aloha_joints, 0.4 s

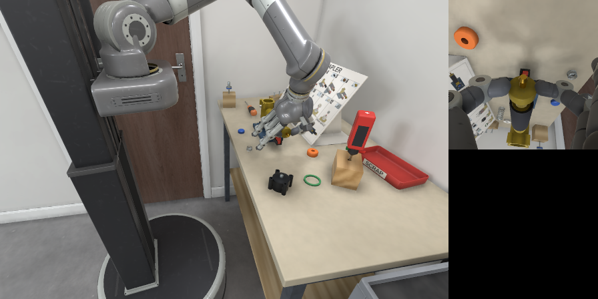R joints -28 67 -63 119 63 91 73, 512 -85 912, 12 35 -93, -99 13 -8, 30, tips 0 -28 157, 30 101 174, 0 25 158, -30 101 174. Torso joints 861. Base. Camera 124 -681 1295, 22 81 -54, 96 -28 -1
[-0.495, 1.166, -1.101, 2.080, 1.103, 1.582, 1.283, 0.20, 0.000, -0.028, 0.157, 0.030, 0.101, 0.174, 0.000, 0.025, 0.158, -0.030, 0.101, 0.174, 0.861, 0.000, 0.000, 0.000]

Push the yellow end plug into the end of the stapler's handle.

[-0.532, 1.164, -1.102, 2.091, 1.119, 1.574, 1.305, 0.10, 0.000, -0.002, 0.142, 0.030, 0.101, 0.174, 0.000, -0.013, 0.134, -0.030, 0.101, 0.174, 0.861, 0.000, 0.000, 0.000]
